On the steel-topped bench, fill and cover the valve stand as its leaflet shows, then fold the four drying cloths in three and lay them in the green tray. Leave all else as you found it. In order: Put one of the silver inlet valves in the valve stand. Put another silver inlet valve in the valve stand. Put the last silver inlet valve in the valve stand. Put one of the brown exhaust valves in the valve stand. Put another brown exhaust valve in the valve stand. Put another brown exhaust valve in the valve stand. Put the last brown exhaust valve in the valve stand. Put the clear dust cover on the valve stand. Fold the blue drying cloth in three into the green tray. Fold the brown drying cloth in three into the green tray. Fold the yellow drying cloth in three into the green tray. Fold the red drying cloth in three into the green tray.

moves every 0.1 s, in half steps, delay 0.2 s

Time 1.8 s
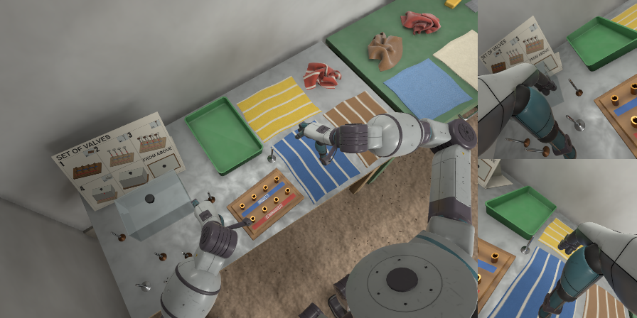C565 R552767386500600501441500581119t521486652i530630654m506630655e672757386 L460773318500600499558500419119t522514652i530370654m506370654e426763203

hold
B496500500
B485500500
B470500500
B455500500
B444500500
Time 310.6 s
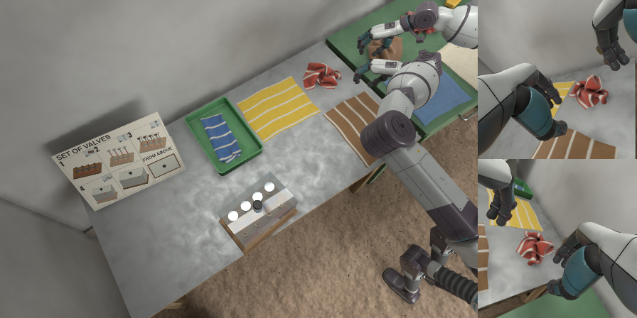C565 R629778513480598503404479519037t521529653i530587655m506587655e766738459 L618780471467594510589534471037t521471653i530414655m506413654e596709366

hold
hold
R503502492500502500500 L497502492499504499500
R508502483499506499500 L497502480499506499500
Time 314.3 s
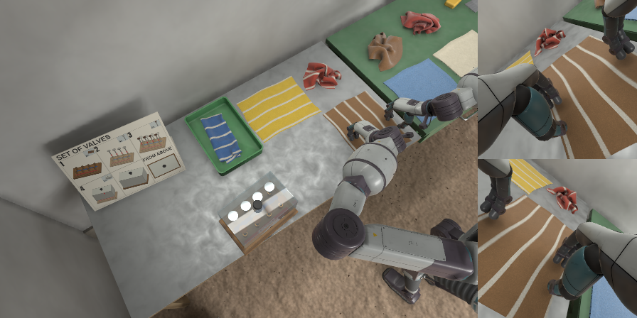C565 R652805436500600500441500581037t521529653i530587655m506587655e774733457 L610807411500600500541500409037t521471653i530414655m506413654e554722296

R501510501 L500510500
R500506500 L500506500
hold
hold
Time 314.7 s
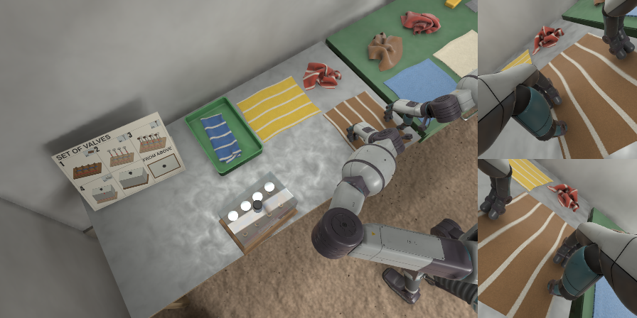C565 R652808436500600500441500581037t521529653i530587655m506587655e774735458 L610810411500600500541500409037t521471653i530414655m506413654e554724297

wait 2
R500502500 L500502500
R500506500 L500506500
R500508500 L500508500
R500508500 L500508500
R500506500 L500506500
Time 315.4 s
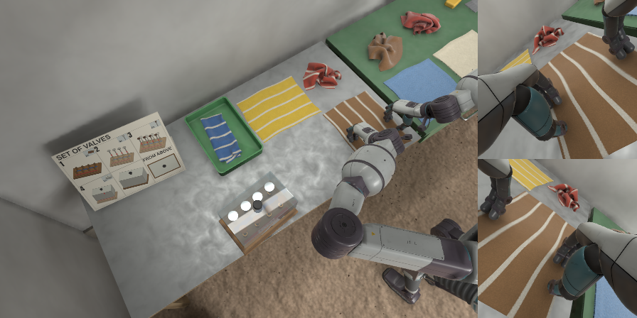C565 R652809436500600500441500581037t521529653i530587655m506587655e774736458 L610811411500600500541500409037t521471653i530414655m506413654e554724297

R501506499 L500506500
R500506500
R500508500t500502500i500498500m500498500 L499506499t500498500i500502500m500502500
Rt500505500i500495500m500495500 Lt500495500i500505500m500505500
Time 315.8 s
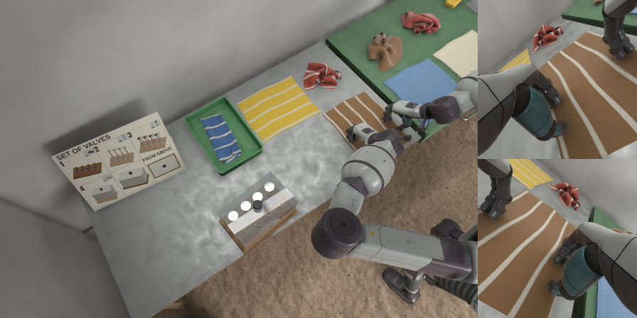C565 R652810436500600500441500581037t521529653i530587655m506587655e774736458 L610811411500600500541500409037t521471653i530414655m506413654e553725297

Ri500495500
Rt500504500i500495500m500495500 L499508501t500495500i500505500m500505500
Rt500504500i500495500m500495500 L499508501t500495500i500506500m500505500
Rt500504500i500495500m500495500 Lm500505500
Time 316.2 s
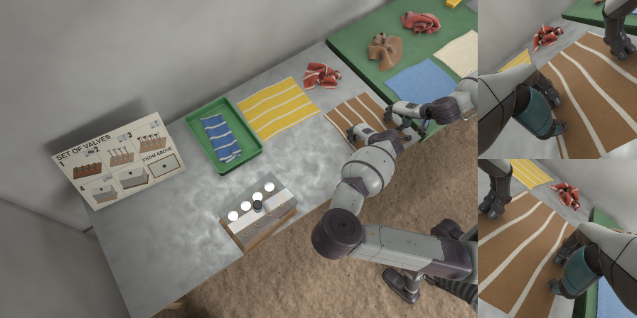C565 R652810436499600500441499581029t521532653i530582655m506582654e774737458 L610811411500600500541500409030t521468653i530418655m506417654e553725297

R500508503t500504500i500495500m500495500 L499506501t501495500i500506500m500505500
Rt500505500i500495500m500495500 Lt501494500i500506500m500505500
Rt500505500i500495500m500496500 Li500506500m500505500
Rt500506500i500495500m500495500 Lt500494500i500506500m500505500
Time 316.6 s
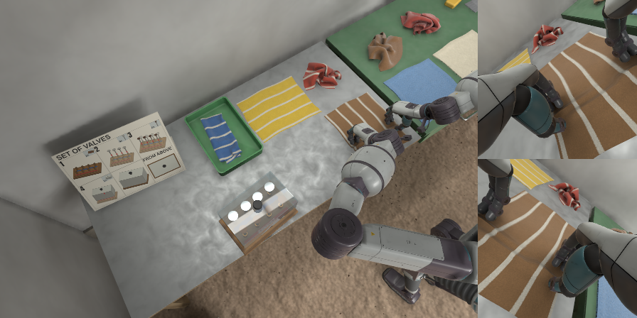C565 R652810436500600500441500581021t521534653i530576655m506577654e774737458 L610811411500600500541500409020t521464654i530424655m506423654e553725297

R500506503t500507499i500495500m500495500 L499508501t500493499i500506499m500505500
Rt500508499i500495500 Lt500493499i500506499m500505500
Rt500507499i500494500m500495500 Lt500493499i500506500m500505500
Rt500505500i500495500m500496500 L497506500m500505500
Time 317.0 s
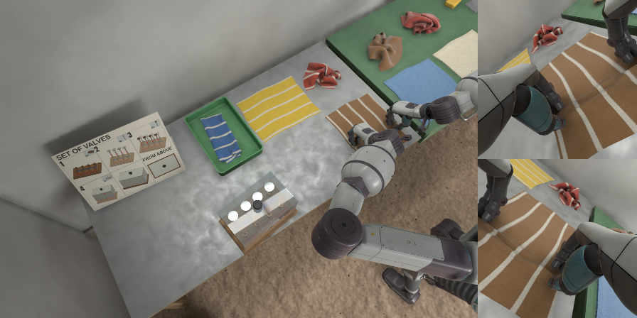C565 R652810436500600500441500581011t521539653i530570655m506571654e774737458 L610811411500600499541499409009t521460654i530431655m506429654e553725297

R500508500t500504500i500495500m500496500 Lt500494500i500505500m500505500
Rt500504500i500494499m500495500 Lt500495500i500505499m500505500
Rt500506500 Lt500494500m500505500
Rt500501500m500495500 L499508501t501492498i499506498m500503499
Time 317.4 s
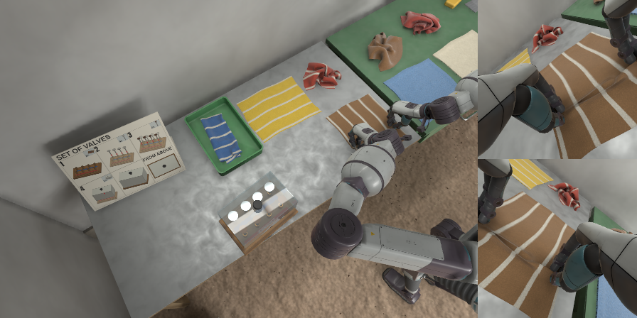C565 R652810436499600500441500581001t521544653i530565655m506567655e774737458 L610811411500600500541500409000t521455654i530436655m506435655e553725297

Rt501513496i500491497m500496498 Lt502480494i499514495m501506497
R503508500t502524491i499483493m500492495 Lt503469488i498520492m501510495
Rt504534486i498478490m501490494 Lt504466486i498522490m501511494
hold
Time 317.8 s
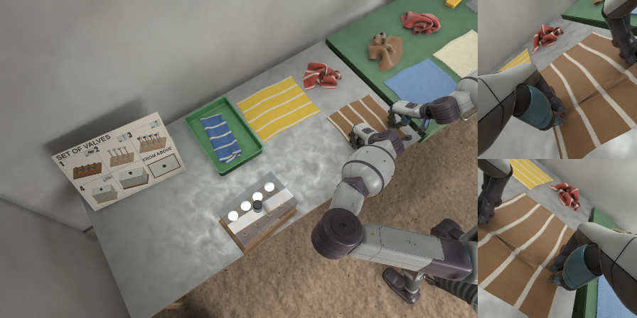C565 R652810436500600500441500581000t521544654i530563655m506564655e774737458 L610811411500600500541500409000t521455654i531437655m506437655e553725297

R499506501t503531487
L497506500
hold
Ri496480491
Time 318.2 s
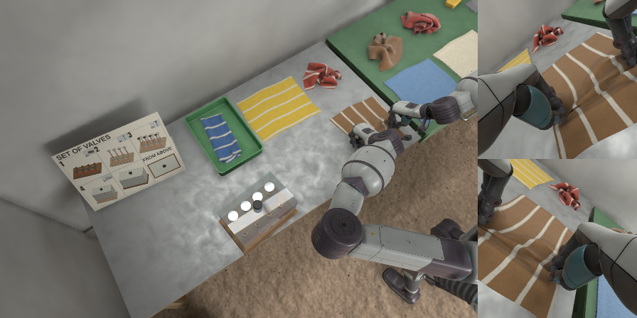C565 R652810436500600500441500581000t523547653i532562655m507561653e774737458 L610811411500600500541500409000t521453654i531438655m506440653e553725297

hold
R501504501 L499504499
R501500501 L499500499
R501496501 L497496500
R500490503i498479491 L497492500
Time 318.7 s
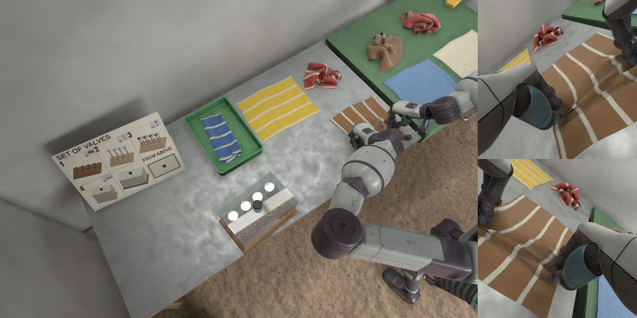C565 R652810436500600500441500581000t521547653i530562655m507561653e774737458 L610811411500600500541500409000t521453654i531438655m506440653e553725297

R499486501 L500486500
R500482500 L500482500
R501482499 L500480500
R500482500 L500482500m501507497
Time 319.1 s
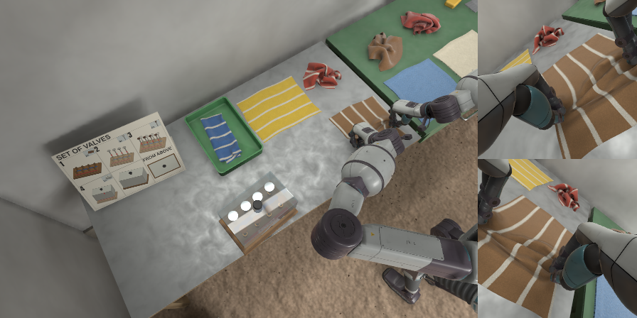C565 R652808436500600500441500581000t521548653i531557653m507561653e774735458 L610809411500600500541500409000t521450653i530442653m506440653e553724296

R499486501 L503488500e501484499
Re497488500 L501494501e500488503
R501498501
Lm501509495
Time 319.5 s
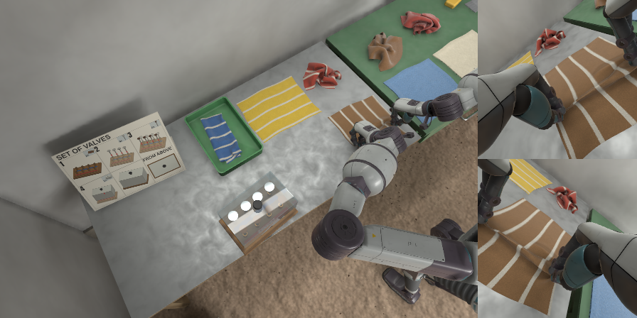C565 R652804436500600500441500581000t520549653i531557653m507561653e775734457 L610806411500600500541500409000t520449653i531441654m506439654e554722296

hold
hold
L500500500
hold
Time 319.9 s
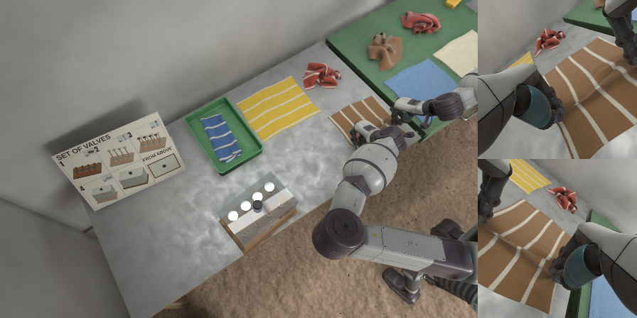C565 R652804436500600500441500581000t520549653i531557653m507561653e775733457 L610806411500600500541500409000t520449653i531441654m506439654e554722296

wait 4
R500494500 L500494500
R499488501 L499488501
R499480501 L499480501
R499474501 L499474501
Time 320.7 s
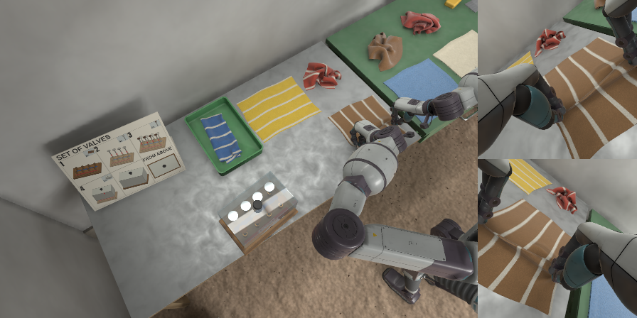C565 R652803436500600500441500581000t520549653i531557653m507561653e775733457 L610805411500600500541500409000t520449653i531441654m506439654e554721296

R497466503 L500466503
R497460503 L500460503
R497456503e497474497 L499458504e504474496
R497456503e497472497 L499458504e506472497
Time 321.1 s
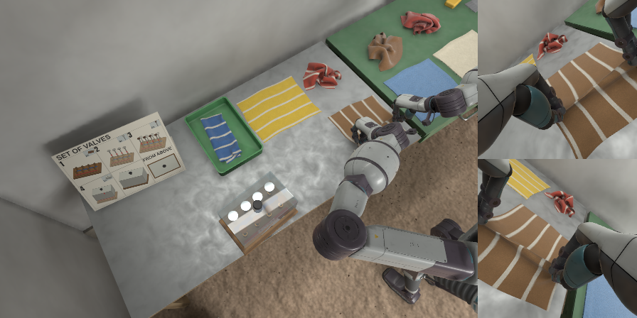C565 R652797436500600500441500581000t520549653i531557653m507561653e775730457 L610799411500600500541500409000t520449653i531441654m506439654e554719295

R496456504 L499458504e506474497
R496458504 L499458504
R496462504 L497462503
R497466503 L497466503
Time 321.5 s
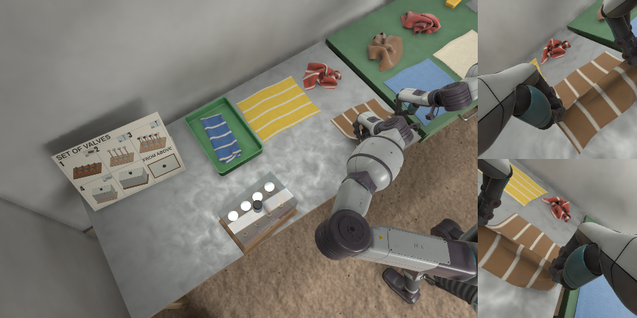C565 R651788437500600500441500581000t520549653i531557653m507561653e775725456 L610790412500600500541500409000t520449653i531441654m506439654e555714294

R497472503 L497472503
R499478501 L499476504
R499484501 L500484503
R499488501 L499488501
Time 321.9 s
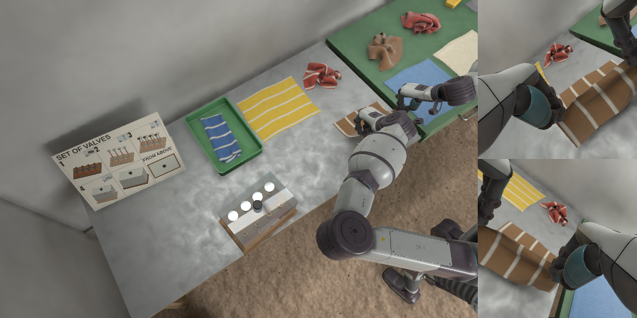C565 R651782437500600500441500581000t520549653i531557653m507561653e775723456 L609784413500600500541500409000t520449653i531441654m506439654e555711293

R499492501
hold
L500500500
hold
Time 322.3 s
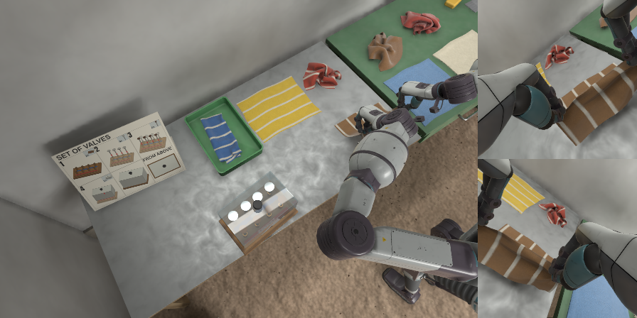C565 R651780438500600500441500581000t520549653i531557653m507561653e775722456 L609782413500600500541500409000t520449653i531441654m506439654e556711293

hold
hold
hold
hold
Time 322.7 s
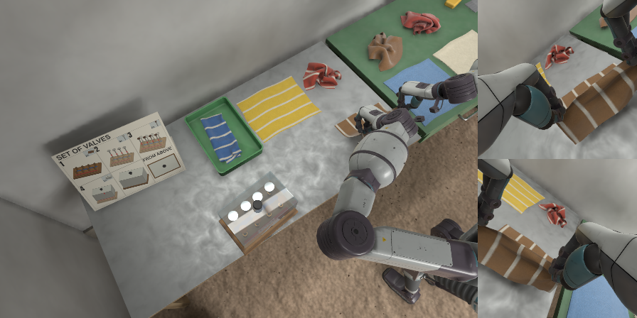C565 R651780438500600500441500581000t520549653i531557653m507561653e775722456 L609782413500600500541500409000t520449653i531441654m506439654e556711293

hold
hold
R500492503 L500492500
R499484504 L500482503500498500500e504486501
R497472506 L499472504e506480500
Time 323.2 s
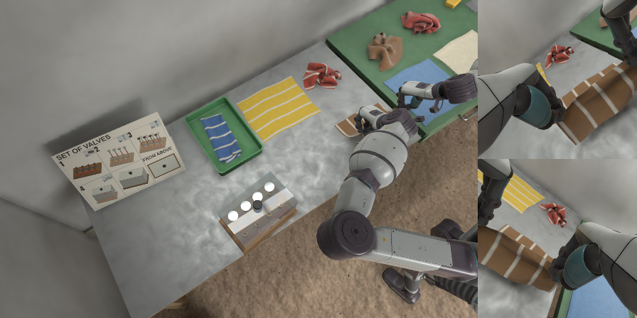C565 R651780438500600500441500581000t520549653i531557653m507561653e775722456 L609782413500600500541500409000t520449653i531441654m506439654e556711293

R496464507500498500500e501478496 L499464504500498500500e507476499
R494454511501496501500e506474494 L497454506501496501500e506482500
R493448516501496501500 L499444507501496501500e503492503
R493442518501496501500 L497442508501496501500e500504506
